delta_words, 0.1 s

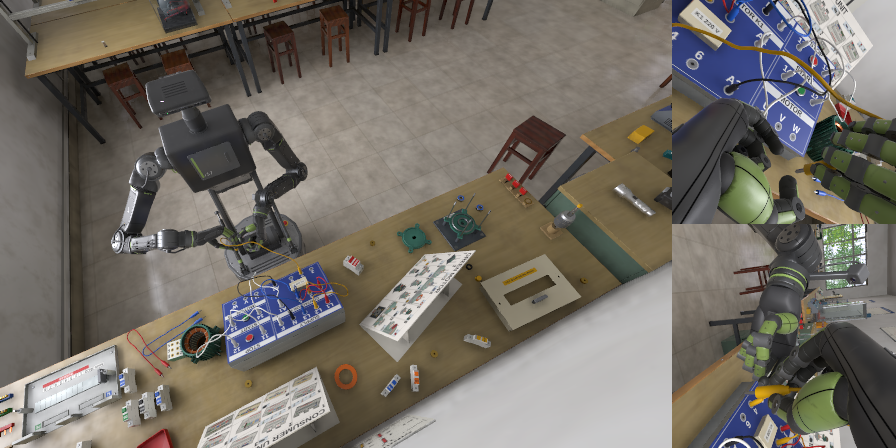R -441 1034 525, 62 74 -27, 57 -18 80, 2, tips 15 39 124, 21 58 127, 4 52 124, -13 50 122, -28 51 109. L -417 1069 540, -74 18 -65, -67 -23 70, 12, tips 17 -28 107, 17 -66 108, 6 -43 74, -10 -40 65, -21 -39 59. Base. Camera 2018, -4 86 51, 100 4 0

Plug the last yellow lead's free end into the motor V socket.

R up 1 near 7 tipnear 1 ccw 1 close 2t502517494i498483493m501497498r500501500l500500500 L right 29 down 1 away 20 tipaway 5 cw 3 tipright 4 open 1t500500500i500500500m500500500r500500501l500500500 B500500500
